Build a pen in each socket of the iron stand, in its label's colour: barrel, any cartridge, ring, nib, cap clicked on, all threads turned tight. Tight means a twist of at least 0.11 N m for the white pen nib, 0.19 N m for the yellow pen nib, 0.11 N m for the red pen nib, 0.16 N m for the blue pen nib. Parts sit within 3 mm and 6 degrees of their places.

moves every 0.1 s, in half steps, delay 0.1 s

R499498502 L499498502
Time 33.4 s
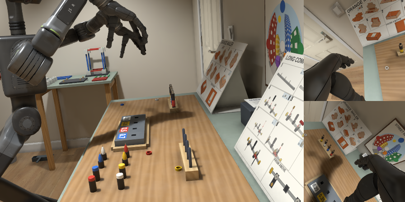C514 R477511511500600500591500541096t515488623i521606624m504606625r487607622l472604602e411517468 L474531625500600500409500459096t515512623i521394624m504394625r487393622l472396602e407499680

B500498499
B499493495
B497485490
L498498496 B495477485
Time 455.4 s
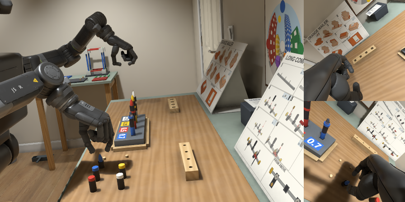C514 R457574439500600500600500500014t515527625i516567625m506544574r490541566l478539560e397533368 L467539581498600499400498500015t517474607i517432608m506457574r491460566l479461559e394525630

L490490602501498498500
L492490583
L494492559501500498500
L497496529
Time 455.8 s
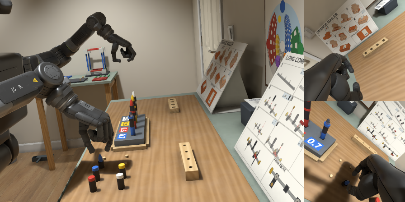C514 R457574439500600500600500500014t515527625i516567625m506544574r490541566l478539560e397533368 L465538601500600499400500500015t517474607i517432608m506457574r491460566l479461559e381526634

hold
hold
hold
L498498499
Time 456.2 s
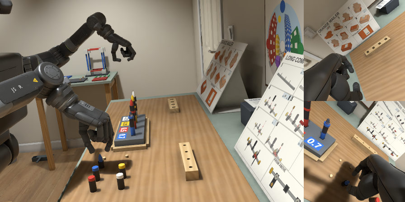C514 R457574439500600500600500500014t515527625i516567625m506544574r490541566l478539560e397533368 L465538603500600500400500500015t517474607i517432608m506457574r491460566l479461559e379527635

L498498499
R498498499 L498498496
hold
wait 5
R498522499
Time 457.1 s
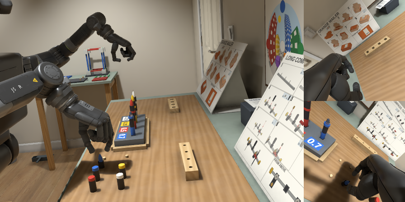C514 R457574439500600500600500500014t515527625i516567625m506544574r490541566l478539560e397533368 L464538603500600500400500500015t517474607i517432608m506457574r491460566l479461559e379527635

R498544499
R497552497
R498540499
R498524499
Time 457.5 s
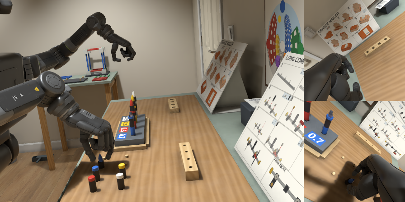C514 R457581439500600500600500500014t515527625i516567625m506544574r490541566l478539560e397535368 L464538603500600500400500500015t517474607i517432608m506457574r491460566l479461559e379527635

hold
hold
hold
Rt500506500i500495500
hold
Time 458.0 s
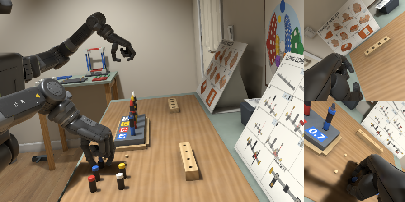C514 R457584439500600500600500500013t515527625i516567625m506544574r490541566l478539560e396536368 L464538603500600500400500500015t517474607i517432608m506457574r491460566l479461559e379527635

Rt500506500i500495500
Rt500505500i500495500
Rt500505500i500495500
Rt500503499i500497499
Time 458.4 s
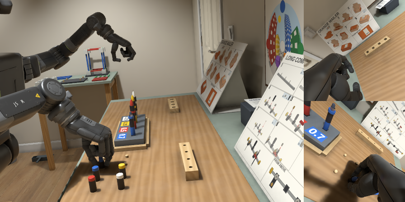C514 R457584439500600500600500500004t515533625i516561626m506544574r490541566l478539560e396536368 L464538603500600500400500500015t517474607i517432608m506457574r491460566l479461559e379527635

Rt500507497i501493497m500500498r500500498l501500498
Rm500500497r500500497l501500497
R500484500500494500500t500509498i501492498m500500497
R500460500500484500500t501507499i501493499m500500497r500500497l501500497
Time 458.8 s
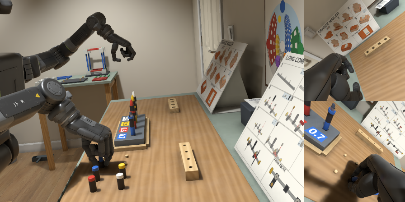C514 R457584439500600500600500500003t515534624i516560625m506544572r490541564l479539558e396536368 L464538603500600500400500500015t517474607i517432608m506457574r491460566l479461559e379527635

R503444505500468500500t501505499i501495499m500500497r500500497
R506444512500448500500m500500497l500501498
R511450522500436500500r500501498
R516456528500432500500
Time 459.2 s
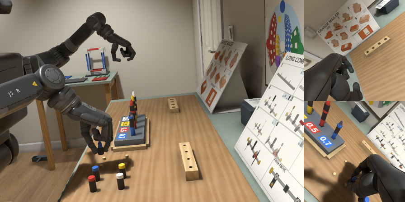C514 R458574441500600500596500527004t515533625i516560626m506544569r490540561l479540555e394533367 L464538603500600500400500500015t517474607i517432608m506457574r491460566l479461559e379527635

R519462533500432500500
R522468536500432500500e536488516
R521472540500432500500e547492522
R523476542501432498500t500507498
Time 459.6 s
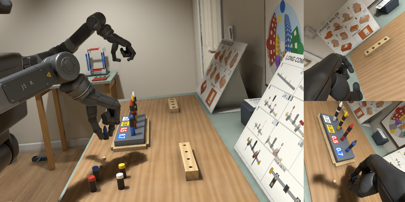C514 R462566448500600500573500569004t515533625i516560626m506544568r490541560l479540555e398531368 L464537603500600500400500500015t517474607i517432608m506457574r491460566l479461559e379526635

R523480542501432498500i500494498m500500499
R525480543500432500500t500508498i501493498r499501499l500501499
R523480544500432500500i501492498m500500498r499501498
R523480544500432500500m500500498l500501498
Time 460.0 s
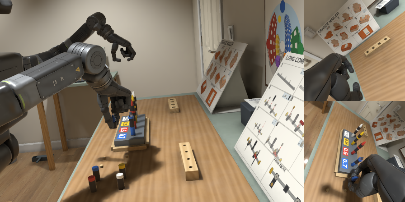C514 R467562457500600500533500594003t515534624i516560626m506544567r490542560l479541554e410532375 L464538603500600500400500500015t517474607i517432608m506457574r491460566l479461559e379526635

R523480544501432498500t501508498
R525480543501432498500m500500498r500500499e570494572
R525480543500432500500e568486578
R523480542498432499500
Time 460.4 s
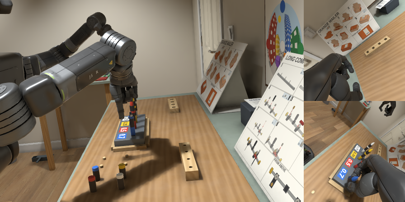C514 R472558467500600501486499599003t515534625i515560626m506544565r490542558l478541553e425532389 L465538603500600500400500500015t517474607i517432608m506457574r491460566l479461559e379526635

R520484542498442499500
R520490539501460498500
R515496530500478500500
hold
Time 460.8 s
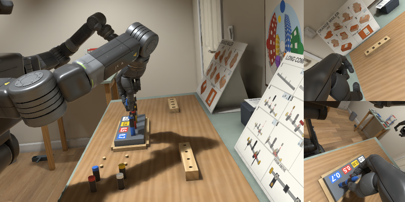C514 R477556475500600501452499588003t515534625i515560626m507544564r490542558l478541553e436530405 L465538603500600500400500500015t517474607i517432608m506457574r491460566l479461559e379527635

hold
hold
hold
hold
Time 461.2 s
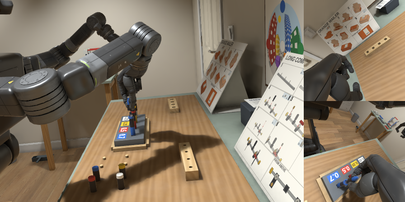C514 R477556476500600500450500587003t515534625i515560626m507544564r490542558l478541553e438529408 L464538603500600500400500500015t517474607i517432608m506457574r491460566l479461559e379527635

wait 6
R498498496
hold
hold
hold
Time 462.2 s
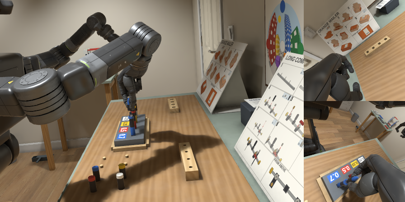C514 R477556476500600500450500587003t515534625i515560626m507544564r490542558l478541553e438529408 L465538603500600500400500500015t517474607i517432608m506457574r491460566l479461559e379527635

hold
R497502497
R498506496
R498510496
R498510499
R498510499
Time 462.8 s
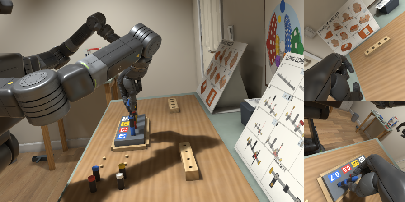C514 R477557476500600500450500587003t515534625i515560626m507544564r490542558l478541553e438530408 L465538603500600500400500500015t517474607i517432608m506457574r491460566l479461559e379527635

R498510499
R497510497
R497508497
R497498497
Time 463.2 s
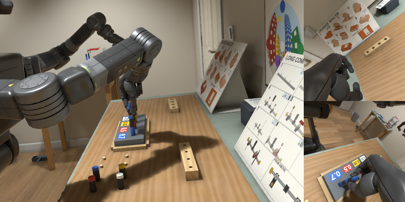C514 R477560476500600500450500587003t515534625i515560626m507544564r490542558l478541553e438532408 L465538603500600500400500500015t517474607i517432608m506457574r491460566l479461559e379527635

hold
hold
hold
hold
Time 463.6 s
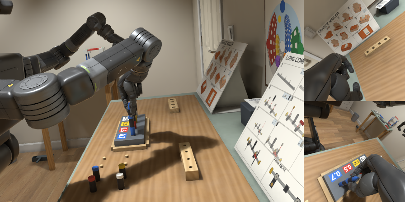C514 R477560476500600500450500587003t515534625i515560626m507544564r490542558l478541553e438532407 L465538603500600500400500500015t517474607i517432608m506457574r491460566l479461559e379527635

hold
R498498499
R498494499
R498492499
hold
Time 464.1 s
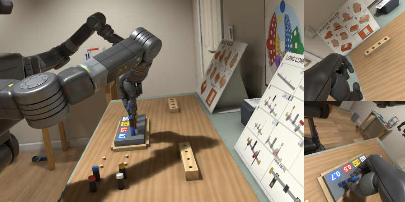C514 R477559476500600500450500587003t515534625i515560626m507544564r490542558l478541553e438532408 L465538603500600500400500500015t517474607i517432608m506457574r491460566l479461559e379527635

hold
hold
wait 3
Rt500507498i502491497
R498498499
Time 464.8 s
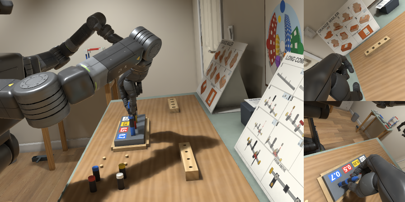C514 R477559476500600500450500587003t515534625i515560626m507544564r490542558l478541553e438531408 L465538603500600500400500500015t517474607i517432608m506457574r491460566l479461559e379527635

R498500499
R497504500
R498510499
R498510499
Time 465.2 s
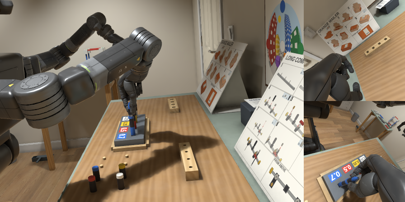C514 R477560476500600500450500587003t515533625i516559625m507544564r490542558l478541553e438532408 L465538603500600500400500500015t517474607i517432608m506457574r491460566l479461559e379527635

hold
R497500497i500493498
R498498499
hold
hold
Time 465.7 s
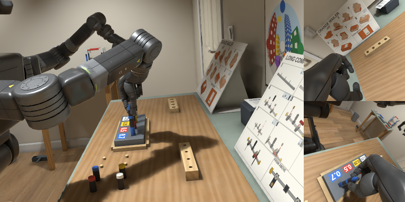C514 R477560476500600500450500587003t515533625i516560626m507544564r490542558l478541553e438532408 L465538603500600500400500500015t517474607i517432608m506457574r491460566l479461559e379527635

hold
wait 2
R497500495498546499500i501493498
R497502495498594499500t501506498i501495498m500500501
R497500495501616498500t501507498i501494498r500500501l500500501e446494413
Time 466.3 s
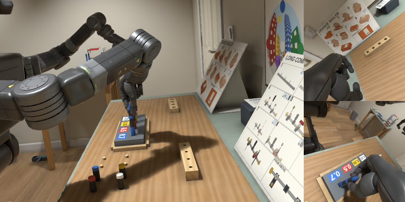C514 R477561476500600499460501592003t514533625i516560626m507544564r490542558l478541553e437532405 L465538603500600500400500500015t517474607i517432608m506457574r491460566l479461559e379527635

R497500495501616498500t502509498i501492498
R497500497501608498500t503510498i501491498r500501499l501500500
R498500499501602498500t503511497i501490497m500501499l500500498
R498500499503600500500t504512497i502488496m500501498r500501498
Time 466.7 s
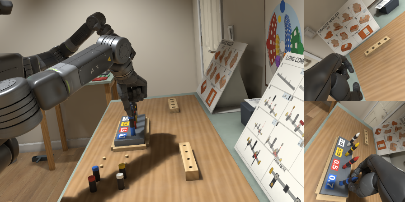C514 R477561476500600498537501593003t514534624i516560626m507544565r490542558l478541553e427530391 L464537603500600500400500500015t517474607i517432608m506457574r491460566l479461559e379527635

R497500497501600498500t504512496
R497500497500604500500
R497500497500612500500m500500499r500500499
R497500500500618500500
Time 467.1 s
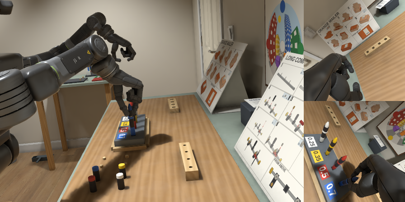C514 R477561475500600499588501547003t514534624i516559625m507545563r490543557l478541551e427525391 L464538603500600500400500500015t517474607i517432608m506457574r491460566l479461559e379527635

R497500500500622500500
R497500500500624500500e548446597
R496500499499624502500e535408607
R496500499496624502500e518386612 Le500500500
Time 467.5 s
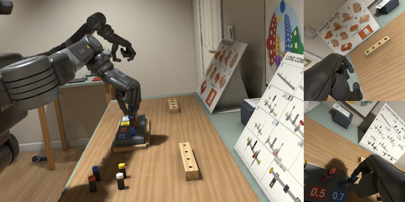C514 R477561476500600501594501465003t514534624i516559625m507545563r490543556l478541551e436519407 L465538603500600500400500500015t517474607i517432608m506457574r491460566l479461559e379527634

R496500499496626502500e503386618
R497500497499620502500e493402617
R497498497500580500500e491442578
R498498499500534500500
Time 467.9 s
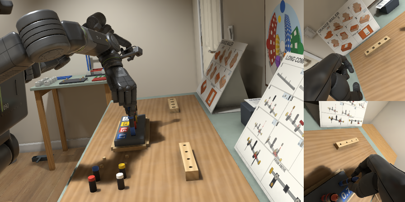C514 R476561476499600500535500406003t515534624i516559625m507545563r490543556l478541551e437497429 L464538603500600500400500500015t517474607i517432608m506457574r491460566l479461559e379527634

hold
hold
hold
hold
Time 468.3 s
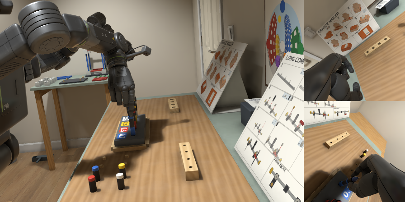C514 R477561476500600500521500402003t515534624i516559625m507545563r490543556l478541551e437494433 L465538603500600500400500500015t517474607i517432608m506457574r491460566l479461559e379527634

R498500499500494500500t502507498i501494498
R501500498500482500500t500501500i500499500
R500498497500444500500t500499500i500501500
R500498497502406501500t500498500i500501500e479484437
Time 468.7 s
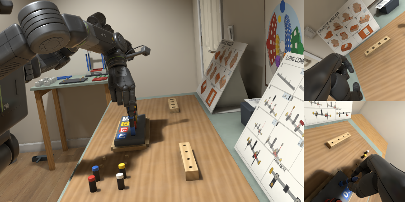C514 R477561476499600500526500403004t515534624i516560626m507545563r490543556l478541551e437494432 L465538603500600500400500500015t517474607i517432608m506457574r491460566l479461559e379527634

R498498496503384500500t500498500i500502500
R497498497501380498500t500498500i500502500
R497498497501380498500t500496500i499504500e463512399
R498498499500380500500m500499505r500500503l500500501
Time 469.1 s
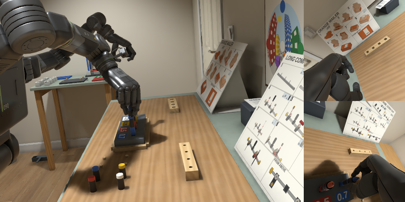C514 R477561476499600500584501446008t514531624i516563626m507545563r490543556l478541551e432493416 L464538603500600500400500500015t517474607i517432608m506457574r491460566l479461559e379527634

R498496499500382500500m500499504r500499504l501498505
R498498499501386498500m500499507r500498507l501499504e460532416
R498498499503396500500
R500496497503410500500m500501504r500500503l501499503
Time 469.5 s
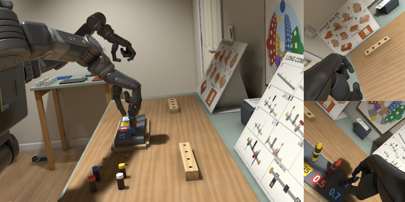C514 R477561476499600499597501525012t514528624i515566626m507544567r490541561l478540555e424499397 L465538603500600500400500500015t517474607i517432608m506457574r491460566l479461559e379527634

R500498497503416500500m499501503r500500502e489536468
R501498496501418498500r500500502l500499503e501544480
R501496498501416498500m500500502l500500502e517576488 Le500498500
R498500499500414500500r500499501e530602501
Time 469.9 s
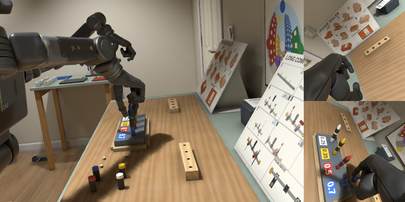C514 R477561476500600499564500577012t514528624i515566626m506544572r490541565l479539558e422506390 L465538603500600500400500500015t517474607i517432608m506457574r491460566l479461559e379527635

R498500496500402500500m500500502e544614525
R498498496500390500500
R500500497500384500500
R499496502501388498500
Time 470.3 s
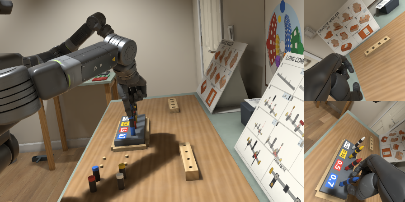C514 R477561476500600499503501600012t514528624i515566626m506544574r490540566l479539559e430526394 L465538603500600500400500500015t517474607i517432608m506457574r491460566l479461559e379527635

R497498500501426498500
R496496499500468500500
R498498496
hold
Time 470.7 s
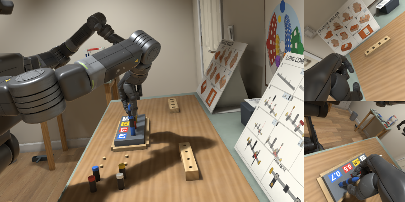C514 R477561476500600501452499587012t514528624i515566626m506544574r490540566l479539559e437528405 L465538603500600500400500500015t517474607i517432608m506457574r491460566l479461559e379527635

hold
R498498499498506499500t501505500i501494500
R500498500498512499500
R498498499500516500500t500505500i500493500
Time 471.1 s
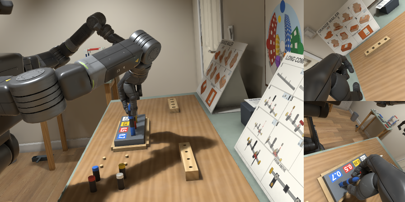C514 R477561476500600500452500588011t515529624i515565626m506544574r490540566l479539559e437528406 L465538603500600500400500500015t517474607i517432608m506457574r491460566l479461559e379527635

R497498497500516500500t500505500i500493500
R498498496500516500500t500502499i500496499
R500498497500520500500t501507498i501493497m500499498r500501499l500500499
R498500499500554500500t502511496i502489495m500500497r500500497l501500497
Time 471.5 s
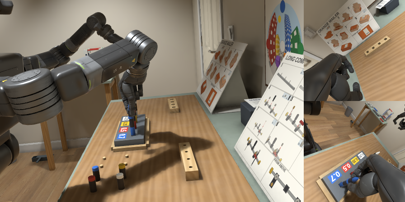C514 R477561476500600500462500593005t515532625i515559627m506544574r490540566l479539559e435528403 L464538603500600500400500500015t517474607i517432608m506457574r491460566l479461559e379527635

R498500499498590499500t502513496e459484439
R495498496500606497500i502489496m500500497r500500497l501501497
R497496497501604498500m500500497r500500497l501501497
R498496499503598500500m500500497r500500497e471464469
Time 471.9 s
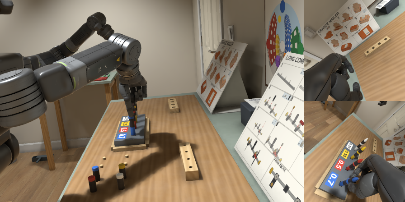C514 R477561476500600498514502599003t514533624i516558625m506544571r490540563l479539556e429525393 L465538603500600500400500500015t517474607i517432608m506457574r491460566l479461559e379527635

R498498499501594498500m500500497r500500497l500500498
R497498500501594498500
R497496500501596498500m500500497r500501497l500500498
R498496499500600500500
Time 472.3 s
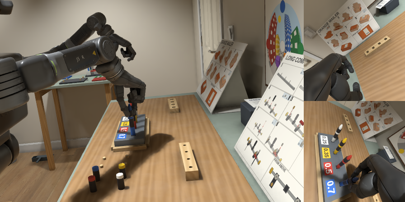C514 R477561476500600499573501569003t514533624i516558625m506544568r490540559l479540553e425519389 L465538603500600500400500500015t517474607i517432608m506457574r491460566l479461559e379527635

R498498499500608500500m500500497l500501499
R498498499500612500500m500500497r499501499l500501499
R498498499500616500500
R500498497500618500500e548476597
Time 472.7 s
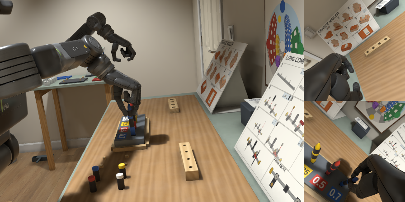C514 R477561476499600500600501503003t514533624i516558625m506544564r490541557l479541552e431513398 L465538603500600500400500500015t517474607i517432608m506457574r491460566l479461559e379527634

R498498499499616502500t503512497m500501499r500502499l500501499e536450606 Le499498502
R496498499499616502500e518418615
R497498497497618500500e505414615
R497496497497612500500e499434607
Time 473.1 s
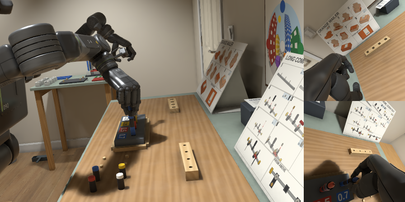C514 R477561476499600501571501429004t514533624i516558625m506545563r490543556l478542551e437503418 L465538603500600500400500500015t517474607i517432608m506457574r491460566l479461559e379527635

R498496499500576500500e498462573
R498498499500532500500
hold
hold
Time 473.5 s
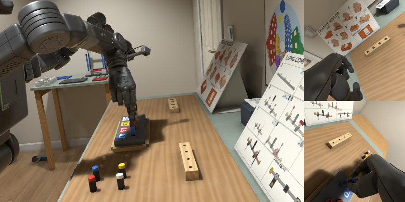C514 R477561476500600500524500403004t514533624i516558625m506545562r490543556l478542550e437494433 L465538603500600500400500500015t517474607i517432608m506457574r491460566l479461559e379527634

hold
hold
hold
R498498499
